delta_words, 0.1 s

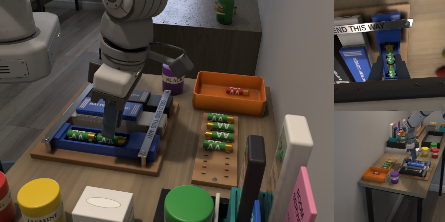R -84 318 456, -20 98 4, -19 0 -98, 23. Camera 376, 1 53 85, 100 -2 0

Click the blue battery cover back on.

R left 5 up 18 away 24 tipnear 1 tipright 4 open 33
